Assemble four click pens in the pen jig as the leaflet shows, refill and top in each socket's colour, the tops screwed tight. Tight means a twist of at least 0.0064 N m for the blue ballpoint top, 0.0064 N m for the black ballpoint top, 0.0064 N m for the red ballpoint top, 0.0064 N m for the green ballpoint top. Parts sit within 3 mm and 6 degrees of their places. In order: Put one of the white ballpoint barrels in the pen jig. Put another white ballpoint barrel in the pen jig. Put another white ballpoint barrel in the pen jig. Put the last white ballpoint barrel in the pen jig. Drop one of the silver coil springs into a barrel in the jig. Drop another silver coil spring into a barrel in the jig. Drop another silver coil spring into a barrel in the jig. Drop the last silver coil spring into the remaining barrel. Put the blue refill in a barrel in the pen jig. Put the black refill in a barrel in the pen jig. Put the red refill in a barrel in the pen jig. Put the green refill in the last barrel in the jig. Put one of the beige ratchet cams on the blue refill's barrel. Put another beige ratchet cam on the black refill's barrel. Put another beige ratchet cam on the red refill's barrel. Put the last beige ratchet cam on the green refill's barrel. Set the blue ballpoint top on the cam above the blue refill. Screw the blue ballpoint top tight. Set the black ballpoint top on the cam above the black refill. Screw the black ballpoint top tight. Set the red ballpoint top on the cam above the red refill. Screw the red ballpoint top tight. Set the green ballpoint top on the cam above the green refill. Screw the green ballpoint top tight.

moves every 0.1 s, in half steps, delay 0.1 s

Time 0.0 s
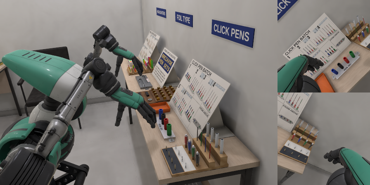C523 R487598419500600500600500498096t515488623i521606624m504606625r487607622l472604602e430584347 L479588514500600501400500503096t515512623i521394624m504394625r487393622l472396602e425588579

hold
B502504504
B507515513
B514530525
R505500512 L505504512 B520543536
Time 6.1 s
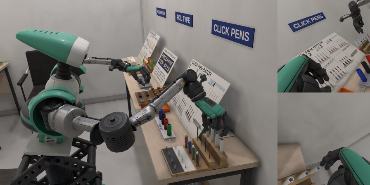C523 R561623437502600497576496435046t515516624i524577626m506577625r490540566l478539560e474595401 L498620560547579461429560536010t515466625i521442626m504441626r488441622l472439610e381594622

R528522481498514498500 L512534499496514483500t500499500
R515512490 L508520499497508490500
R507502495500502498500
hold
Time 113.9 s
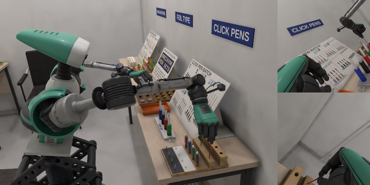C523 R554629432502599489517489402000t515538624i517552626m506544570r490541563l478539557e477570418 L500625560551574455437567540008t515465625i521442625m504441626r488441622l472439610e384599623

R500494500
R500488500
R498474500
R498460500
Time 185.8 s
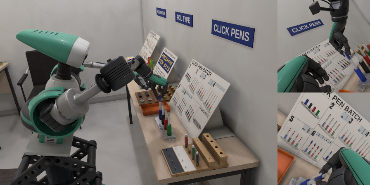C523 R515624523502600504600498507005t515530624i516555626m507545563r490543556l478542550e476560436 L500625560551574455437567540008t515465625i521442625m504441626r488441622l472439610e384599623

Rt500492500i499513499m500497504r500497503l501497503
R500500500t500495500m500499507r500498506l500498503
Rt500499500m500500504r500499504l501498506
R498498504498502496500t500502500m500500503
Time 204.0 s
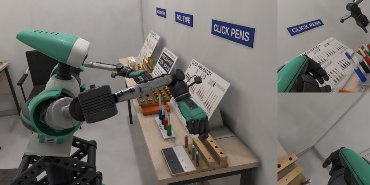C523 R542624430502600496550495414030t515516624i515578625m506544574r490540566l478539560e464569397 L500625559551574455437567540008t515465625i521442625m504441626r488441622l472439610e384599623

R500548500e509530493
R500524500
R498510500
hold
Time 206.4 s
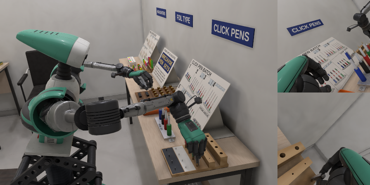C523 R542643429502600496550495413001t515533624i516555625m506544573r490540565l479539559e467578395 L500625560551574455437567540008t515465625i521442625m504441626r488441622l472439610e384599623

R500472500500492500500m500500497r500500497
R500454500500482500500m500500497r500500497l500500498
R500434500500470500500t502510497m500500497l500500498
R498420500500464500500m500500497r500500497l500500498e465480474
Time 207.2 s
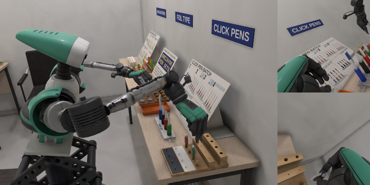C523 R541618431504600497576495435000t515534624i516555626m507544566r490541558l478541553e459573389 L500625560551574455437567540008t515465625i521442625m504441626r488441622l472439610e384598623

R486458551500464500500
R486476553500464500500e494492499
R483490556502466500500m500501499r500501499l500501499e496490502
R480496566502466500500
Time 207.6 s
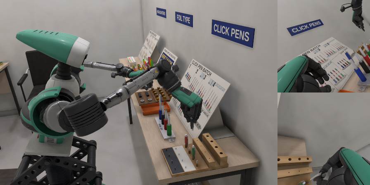C523 R538611441504600498590495456000t515534624i516555626m507544563r490541557l478541552e457572389 L500625560551574455437567540008t515465625i521442625m504441626r488441622l472439610e384599623

R474498584502466500500
R470500599500464500500
R469498609502462500500e519478530
R469498611502462500500
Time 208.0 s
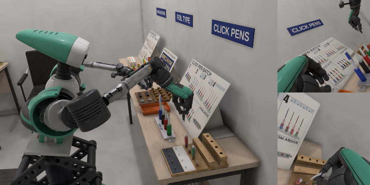C523 R533611459504600499598496479001t515534624i516555626m507545563r490542556l478542551e459570391 L500625560551574455437567540008t515465625i521442625m504441626r488441622l472439610e384598623

R467498609502462500500
R467500609502460500500
R469498609502462500500e527484545
R469498609502462500500e527482549
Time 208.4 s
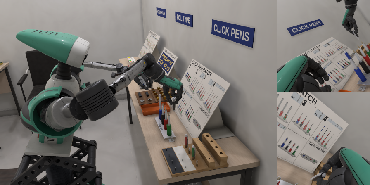C523 R526611481504600501600496507001t515534624i516555626m507545563r490542556l478542551e464566399 L500625560551574455437567540008t515465625i521442625m504441626r488441622l472439610e384599623

R470498601502466500500e525486549
R474500588502468500500e523494543
R483500562502472500500e517500528
R489498543502474500500
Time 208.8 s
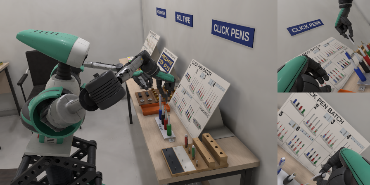C523 R520611501503600502595496530001t515534624i516555626m507545563r490542556l478542551e469563409 L500626560551574455437567540008t515465625i521442625m504441626r488441622l472439610e384599623

R490504535502482500500
R487510539502490500500
R490520533500496500500
R493528521500498500500
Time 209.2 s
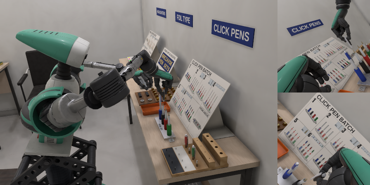C523 R518612508503600503591496540001t515534624i516555626m507545563r490542556l478542551e471563413 L500625560551574455437567540008t515465625i521442625m504441626r488441622l472439610e384598623

R497522510
hold
hold
hold
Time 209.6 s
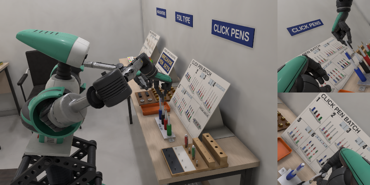C523 R518615510503600503591496541001t515534624i516555626m507545563r490542556l478542551e473564415 L500625560551574455437567540008t515465625i521442625m504441626r488441622l472439610e384598623

R500500500
R498504502498500500500
R498506504494500501500
R498508504t502509498r499501499
R498508502
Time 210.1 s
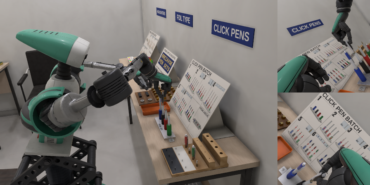C523 R517616511502600501591498541001t515534624i516555626m507545563r490542556l478542551e473564416 L500625560551574455437567540008t515465625i521442625m504441626r488441622l472439610e384598623

R498508500500500498500e496494500
R498506500501500494500e496494500
R496506500503500492500
R494508497505500491500
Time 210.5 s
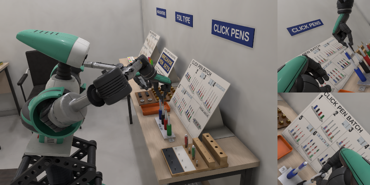C523 R517618511505600501591496541001t516534625i517555626m507545563r490543556l478542551e473563417 L500625560551574455437567540008t515465625i521442625m504441626r488441622l472439610e384599623

R494512495505500489500
R494512497506500487500
R496510498505500491500
R498508500
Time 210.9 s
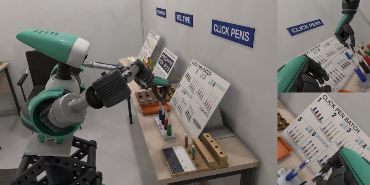C523 R516620511512599504590487541001t516534625i517555626m507545563r490543556l478542551e473564414 L500625560551574455437567540008t515465625i521442625m504441626r488441622l472439610e384599623

R498506500500500498500
R496504500
R492502497
R493502495
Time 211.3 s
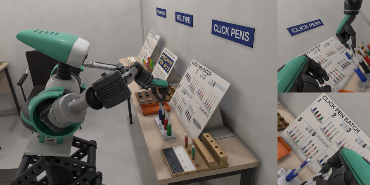C523 R516621510514599505590485540001t516534625i517555626m507545563r490543556l478542551e473565414 L500625560551574455437567540008t515465625i521442625m504441626r488441622l472439610e384599623

R496502498498500504500
R504502500495500509500
R509502505494500513500
R511502505494500515500e506496519
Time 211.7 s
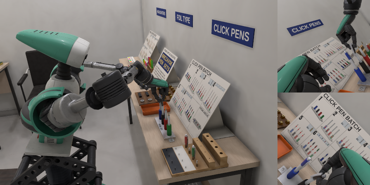C523 R516622510510599503591490541001t516534625i517555626m507545563r490543556l478542551e473565414 L500625560551574455437567540008t515465625i521442625m504441626r488441622l472439610e384599623

R511504505494500513500
R506508503
R498500500500500500500
hold
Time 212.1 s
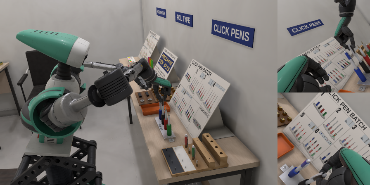C523 R517622511503600500591497541001t516534625i517555626m507545563r490543556l478542551e474564417 L500625560551574455437567540008t515465625i521442625m504441626r488441622l472439610e384599623

hold
hold
hold
hold
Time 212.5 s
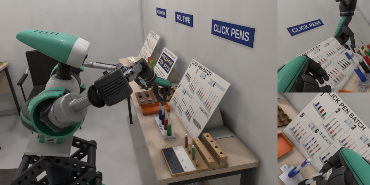C523 R517622511504600501591496541001t516534625i517555626m507545563r490543556l478542551e474564417 L500625560551574455437567540008t515465625i521442625m504441626r488441622l472439610e384599623

hold
R502500500
R504502500500500502500
R502506500
R500510500
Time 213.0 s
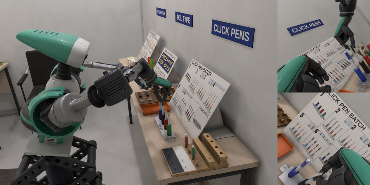C523 R517622511503600500591497541001t516534625i517555626m507545563r490543556l478542551e474565417 L500625560551574455437567540008t515465625i521442625m504441626r488441622l472439610e384599623

R500510500500524500500
R500498500500500500500
hold
hold
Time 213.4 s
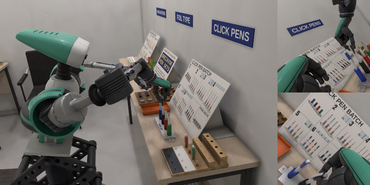C523 R517622511503600500593497536001t515534625i517555626m507545563r490543556l478542551e474564418 L500625560551574455437567540008t515465625i521442625m504441626r488441622l472439610e384599623

hold
hold
hold
R500492500
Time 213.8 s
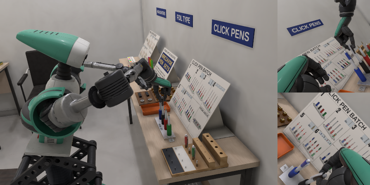C523 R517622511503600501591497541001t516534625i517555626m507545563r490543556l478542551e474565417 L500625560551574455437567540008t515465625i521442625m504441626r488441622l472439610e384599623

R500484500
R500476500
R500476500
R500476500500500502500e494488501
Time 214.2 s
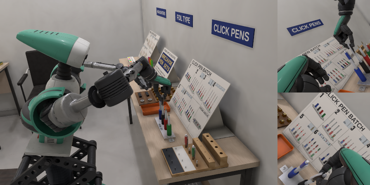C523 R517619511503600501591497541001t516534625i517555626m507545563r490543556l478542551e474565416 L500625560551574455437567540008t515465625i521442625m504441626r488441622l472439610e384599623

R500480500
R500486500
R500494500
hold
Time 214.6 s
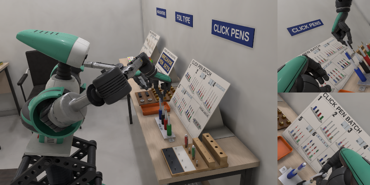C523 R517616511502600500591498541001t516534625i517555626m507545563r490543556l478542551e473563417 L500625560551574455437567540008t515465625i521442625m504441626r488441622l472439610e384599623

hold
R500500500498500500500
R500504498496500498500
R500506498494500497500
R500506498492500497500t501511497i501491497
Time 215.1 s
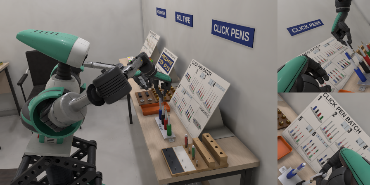C523 R517616511503600499591498541001t516534625i517555626m507545563r490543556l478542551e473563417 L500625560551574455437567540008t515465625i521442625m504441626r488441622l472439610e384599623

R500506500494500497500
R500508500
R498508500
R498506500500500498500
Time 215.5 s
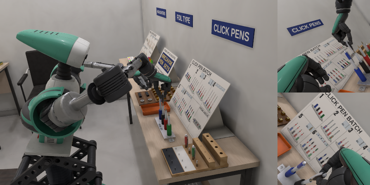C523 R517617511504600496591498541001t516535625i516555626m507545563r490543556l478542551e473562418 L500625560551574455437567540008t515465625i521442625m504441626r488441622l472439610e384599623

R496508500503500494500
R496510500503500490500
R494512497505500489500
R494510497506500487500
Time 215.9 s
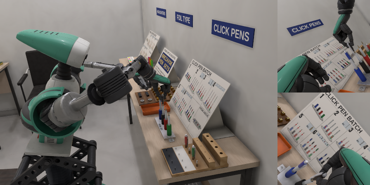C523 R517619511508600497591494541001t516535624i516556626m507545563r490543556l478542551e473563418 L500625560551574455437567540008t515465625i521442625m504441626r488441622l472439610e384599623

R494510497505500489500
R496508498503500492500
R498510500
R498506500
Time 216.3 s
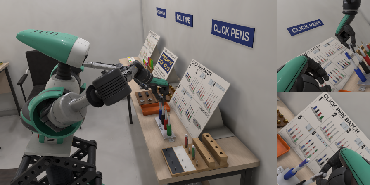C523 R516621510515599500590486541001t516535624i516556626m507545563r490543556l478542551e473564416 L500625560551574455437567540008t515465625i521442625m504441626r488441622l472439610e384599623

R494504497e496494500
R492500497
R494500497
R500500500497500506500
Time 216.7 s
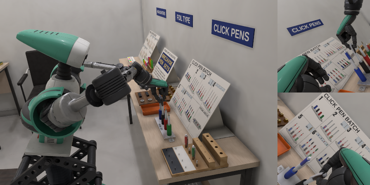C523 R516622510516599500590486541001t516535624i516556626m507545563r490543556l478542551e472563415 L500625560551574455437567540008t515465625i521442625m504441626r488441622l472439610e384599623

R506500503495500511500
R511502505494500515500
R513502506494500515500
R510504503495500511500
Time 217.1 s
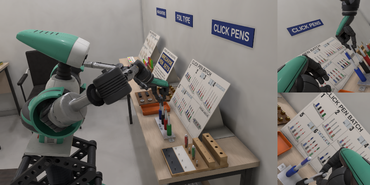C523 R516622510509600497591493541001t516535624i516556626m507545563r490543556l478542551e473563417 L500625560551574455437567540008t515465625i521442625m504441626r488441622l472439610e384599623

R502508500t500509497
R500508500500524500500
R500504500502562500500e502474555
R500502502500566498500
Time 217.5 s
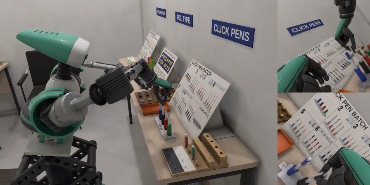C523 R517624510504600495593498536000t515535624i516555626m507545563r490543556l478542551e474564420 L500625560551574455437567540008t515465625i521442625m504441626r488441622l472439610e384599623

R500502502498538498500
hold
R500502496500502500500
R500500498
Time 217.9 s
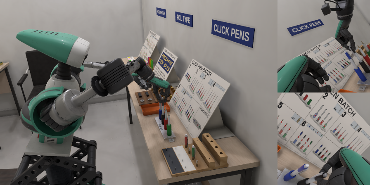C523 R517624511503600494600497508000t515535624i516555626m507545563r490543556l478542551e475560428 L500626560551574455437567539008t515465625i521442625m504441626r488441622l472439610e384599623

hold
hold
hold
hold
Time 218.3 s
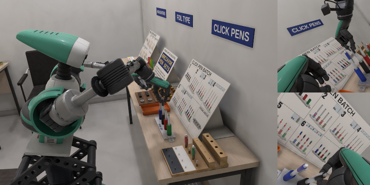C523 R517624511503600494600497507000t515535624i516555626m507545563r490543556l478542551e475560428 L500625560551574455437567540008t515465625i521442625m504441626r488441622l472439610e384599623

hold
Rt501508498i501492497
Rt500503499i500497499
Rt500499500i500501500 L500500500
Rt500499500i500501500
Rt500498500i500502500
Rt500498500i499502500
Rt500495500i499506500m500500501r500499501l500500501
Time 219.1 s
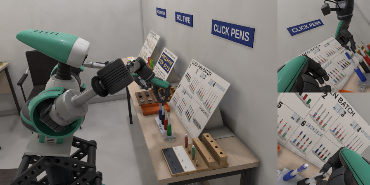C523 R517624511503600494600497507003t514533624i516557626m507545563r490543556l478542551e475560428 L500626560551574455437567540008t515465625i521442625m504441626r488441622l472439610e384599623

Rt500491500i499511500m500498504r500498504l501498503
Rt500494500m500499507l501497504
Rt501497500m500499504r500499507l500499504
Rm500500502l500500502
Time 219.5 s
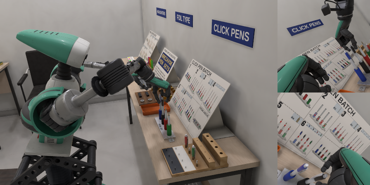C523 R517624511503600494600497507015t514525624i515567626m507543567r490541559l478540554e475560428 L500625560551574455437567540008t515465625i521442625m504441626r488441622l472439610e384599623

Rm500500502r500500504l500500502
Rr500500502
R493494509507502493500m500500502r500500502l500500502
R486492518514504483500m500500502l501500502
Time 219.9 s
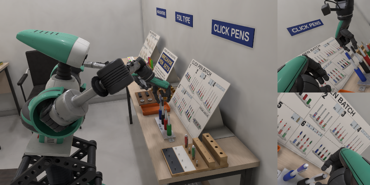C523 R517624511503600494600497507016t515525624i515569626m507543570r490541564l478540557e475560428 L500625560551574455437567540008t515465625i521442625m504441626r488441622l472439610e384599623

R475494523511504475500m499500502
R465500522505504470500m499500502
R458504513502506468500m500500502l500499501
R460508499502506468500m500500502e489478529
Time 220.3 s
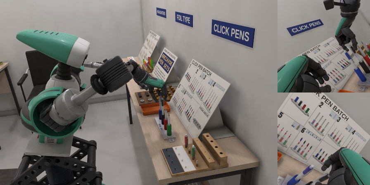C523 R513623515518598501598482504016t515525624i515569626m506543572r490541566l479540559e474558430 L500625560551574455437567540008t515465625i521442625m504441626r488441622l472439610e384599623

R471508491501506470500e489480527
R483506490499506472500m500501501
R495504493498504480500
hold
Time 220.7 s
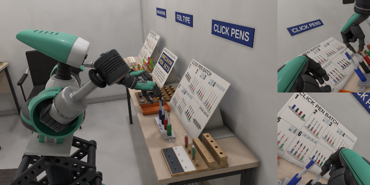C523 R508624514539592500592461500016t515525624i515569626m506543574r490541566l478539559e472554436 L500625560551574455437567540008t515465625i521442625m504441626r488441622l472439610e384599623

hold
hold
hold
R502502498
R506502497500502500500
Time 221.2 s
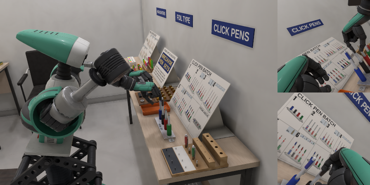C523 R508624513542591499591458499016t515525624i515569626m506544574r490541566l478539559e472554437 L500625560551574455437567540008t515465625i521442625m504441626r488441622l472439610e384599623

R515502496
R519500494
R521500492
R517500490
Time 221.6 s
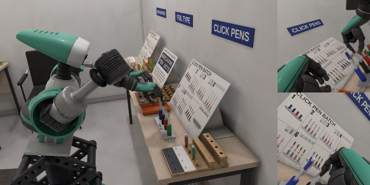C523 R511625513542591499591458499016t515525624i515569626m506544574r490541566l478539559e472555436 L500626560551574455437567540008t515465625i521442625m504441626r488441622l472439610e384599623

R512500485i500500499
R504500482
R496500481
R490498483
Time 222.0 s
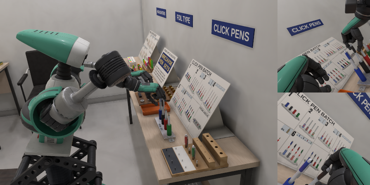C523 R513625510542591499591458499016t515525624i515568625m506544574r490541566l478539559e472555433 L500626560551574455437567540008t515465625i521442625m504441626r488441622l472439610e384599623

R485498488i500499500e493492491
R482498496e494492499
R481500504e497494508
R483500510e501498512
